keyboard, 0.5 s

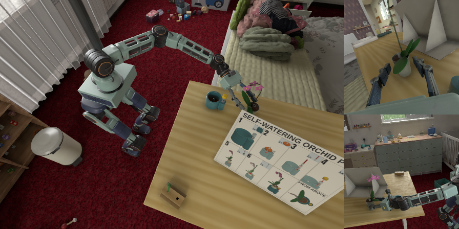R 362 786 506, 52 28 -81, -84 0 -54, 75. Base. Camera 852, -4 87 49, 100 5 0

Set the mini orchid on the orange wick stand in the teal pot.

> d10 f2 s15
